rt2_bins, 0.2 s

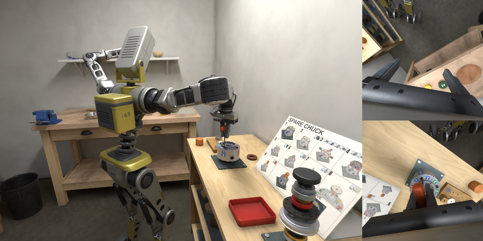R 266 -415 168, 3 0 -100, 3 100 0, 15. L 330 317 410, 0 0 -100, 0 100 0, 110. Base. Camera -552 -799 509, 74 60 -28, 62 -78 -3

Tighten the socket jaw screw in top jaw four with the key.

0 128 127 128 128 128 37 255 128 128 128 128 128 128 0 128 128 128
